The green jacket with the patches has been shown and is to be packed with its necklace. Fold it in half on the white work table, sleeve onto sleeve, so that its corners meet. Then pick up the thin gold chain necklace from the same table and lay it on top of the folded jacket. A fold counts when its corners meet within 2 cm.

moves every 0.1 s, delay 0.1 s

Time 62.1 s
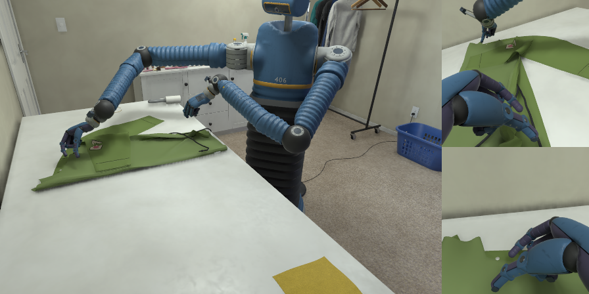C527 R343657535492577437401500513023t516514644i515569642m506534579r491532570e396580682 L464644622474588539582499557016t516482645i515434642m506467579r491469570e579633527

Lt499501499m500499502
L502498501
R502497500 L503498500t499501499
R503497499
hold
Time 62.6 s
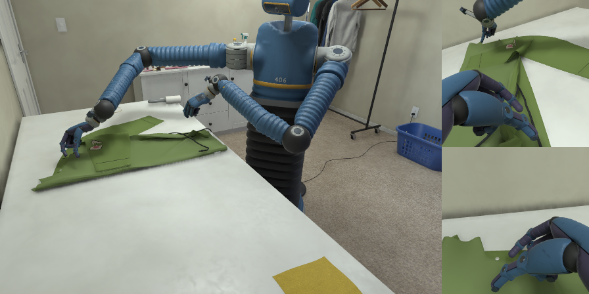C527 R343657535492577437401500513023t516514644i515569642m506534579r491532570e396580682 L464644621474588539582499557015t517480644i515434642m506466579r491469570e579633527

hold
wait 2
R501501497
R501505493
R502509487
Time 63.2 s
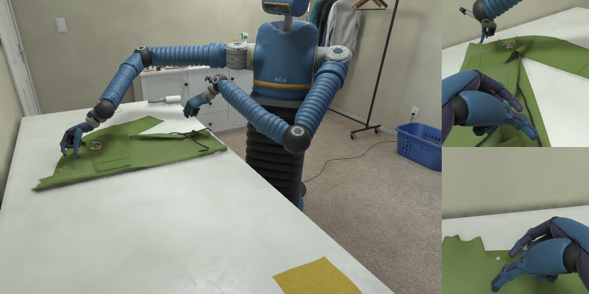C527 R343657535492577437401500513023t516514644i515569642m506534579r491532570e396580681 L464644621474588539582499557015t517480644i515434642m506466580r491469570e579633527

R502511485499501500500
R503512486 Lm500500502
R502511490
R502508494 L502498501
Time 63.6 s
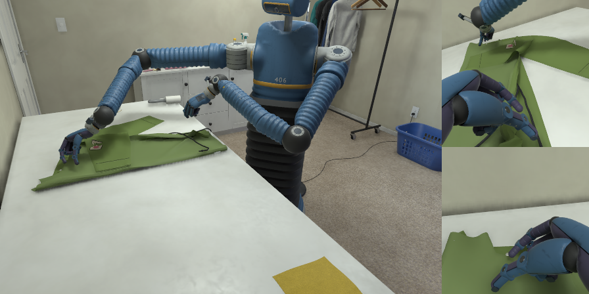C527 R344663529492576436401500514023t516514644i515569642m506534579r491532570e395582674 L464644621474588539582499557015t517480644i515434642m506466580r491469570e579633527

R501506497
hold
hold
R502498501
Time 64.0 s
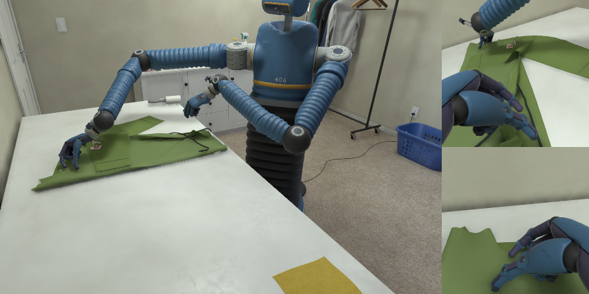C527 R344666527491576436401500514023t516514644i515569642m506534579r491532570e395583671 L464644621474588539582499557015t517480644i515434642m506466580r491469570e579633527

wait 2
R501498500
hold
R501499500
R501499501
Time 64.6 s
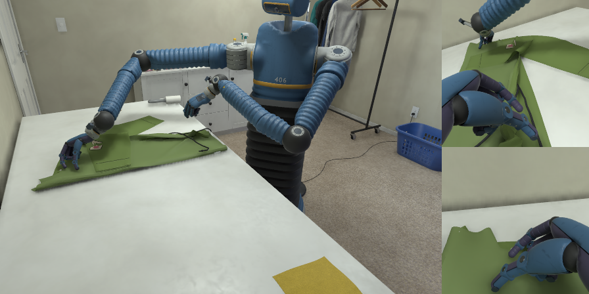C527 R344667527491576436401500514023t516514644i515569642m506534579r491532570e395583671 L464644621474588539582499557015t517480644i515434642m506466580r491469570e580633527

R501499501
R501499501
R501499500
R501499500
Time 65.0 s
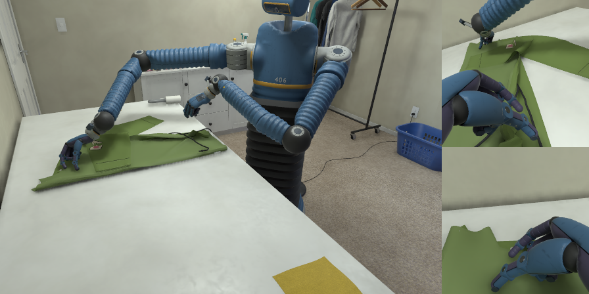C527 R344667527491576436401500514023t516514644i515569642m506534579r491532570e395584671 L464644621474588539582499557015t517480644i515434642m506466580r491469570e579633527

R501499501
R501499501
R502499501
R502500500
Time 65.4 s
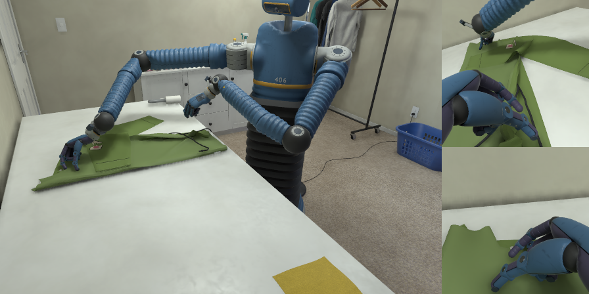C527 R344668527491576436401500514023t516514644i515569642m506534579r491532570e395584671 L464644621474588539582499557015t517480644i515434642m506466580r491469570e579633527

hold
R501500500
R501498501t497500499
hold
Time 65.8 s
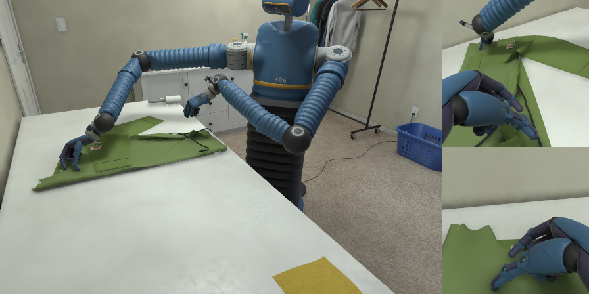C527 R344668527492576436401500514023t517514644i515569642m506534579r491532570e395584671 L464644621474588539582499557015t517480644i515434642m506466580r491469570e579633527

Rt496500499
R501498500
Rt496499499
Rt496498499
Rt495498499
R501498500
R501498498
R500499495
R500499492t496498499
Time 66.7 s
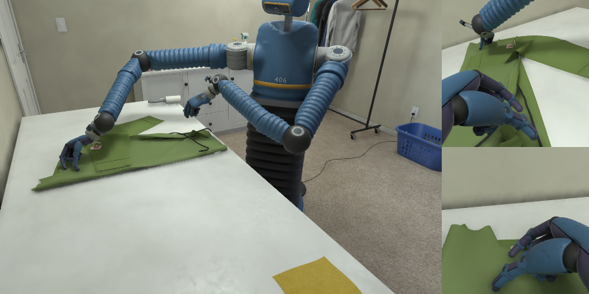C527 R344668527492576436401500514022t515514644i515569642m506534579r491532570e395584670 L464644621474588539582499557015t517480644i515434642m506466580r491469570e579633527

R499499490
R499499488
R499499488
R500499487
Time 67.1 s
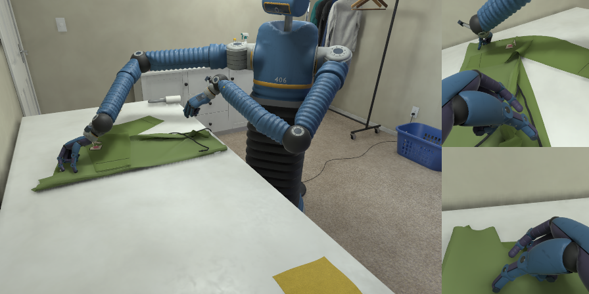C527 R343668523492576436401501513023t515514644i515569642m506534579r491532570e395585667 L464644622474588539582499557015t517480644i515434642m506466580r491469570e579633527

R500499488
R499499488
R499499488
R500499489
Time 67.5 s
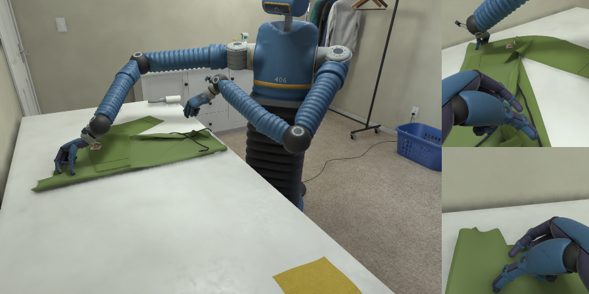C527 R342668518492576436401501513023t514514644i515569642m506534579r491532570e395586662 L464644621474588539582499557015t517480644i515434642m506466580r491469570e579633527

R500499492
hold
Rt497498500
hold
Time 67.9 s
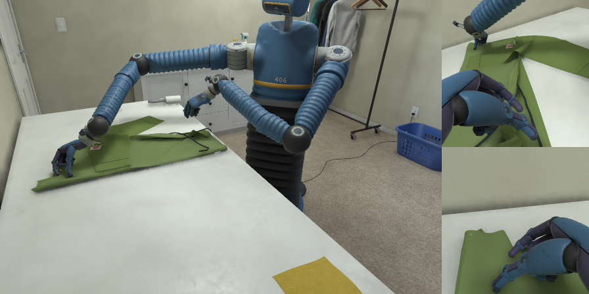C527 R342668515492576436401501513023t514514644i515569642m506534579r491532570e396586659 L464644621474588539582499557015t517480644i515434642m506466580r491469570e579633527

hold
R502499499
R501495500
R501490504t499500500i500499500
R503488517t500506501i500494499m501500500r500500499
R506488530t501512501i501489497m501500497r500500496e499493525
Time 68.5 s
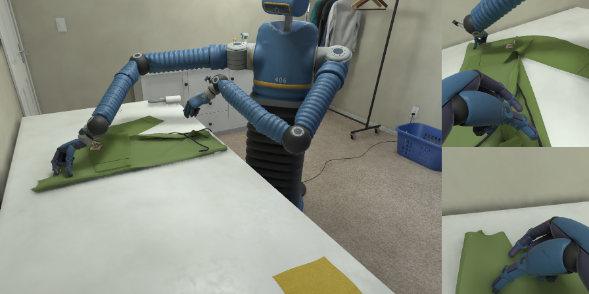C527 R341667515492576436401500514024t515513644i515569642m506534579r491532570e396586660 L464644621474588539582499557015t517480644i515434642m506466580r491469570e579633527

R507495538t500499499i500502500m500500502r500499500
R507502536
R504508524
R502508509i500502501
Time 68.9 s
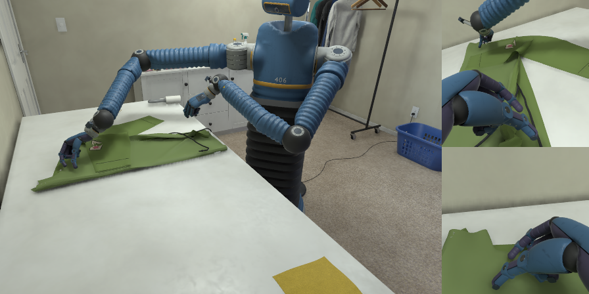C527 R343666529491576436401500514020t517515644i515567641m506534579r491531570e395583673 L464644622474588539582499557015t517480644i515434642m506466580r491469570e579633527

R501506500t498499500
R501504499
R501501499
R501501496
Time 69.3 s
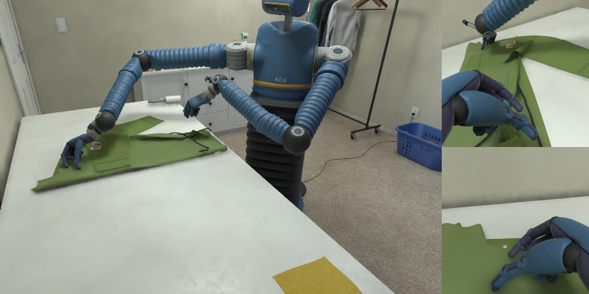C527 R343669531491576436401500514022t517514644i515568642m506534580r491531570e396584674 L464644621474588539583499556015t517480644i515434642m506466580r491469570e579633527

R500501493t497500500
R500501490t497500500
R500501488t497500500i499501500
R500501486
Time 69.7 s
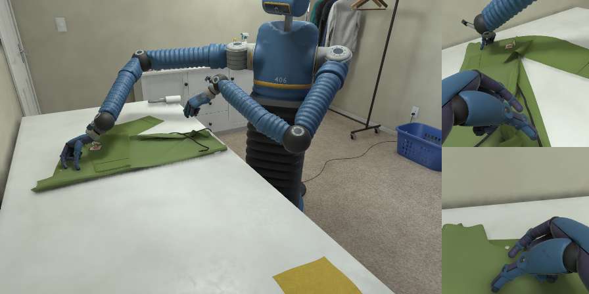C527 R343669529492576436401501513023t516513644i515568642m506534580r491531570e395584672 L464644622474588539582499557015t517480644i515434642m506466580r491469570e579633527

R500501486t497501500
R500501486i500502500
R499501486t497502500
R499501485
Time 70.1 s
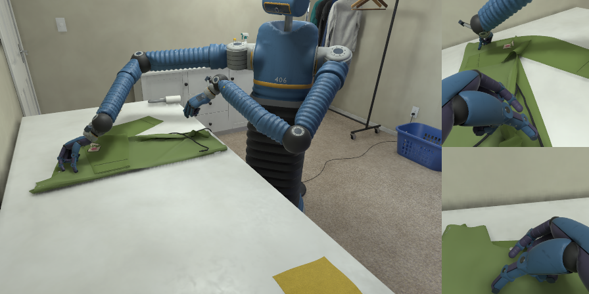C527 R343668523492576436401501513024t515512644i515569642m506534580r491531570e395585667 L464644621474588539582499557015t517480644i515434642m506466580r491469570e580633527

R500501486e500502480
R500501488
R500501492t498503500
hold
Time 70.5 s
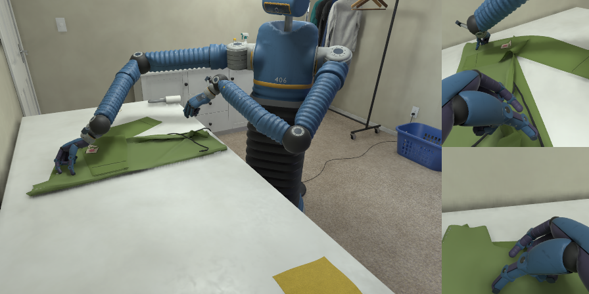C527 R342668518492576436401501513024t514513644i515570642m506534580r491531570e395585662 L464644621474588539582499557015t517480644i515434642m506466580r491469570e579633527

R501501498
Ri501500501
hold
Rm501500501
Ri500499500
hold
Rt498502500 Lt499501499i500502500
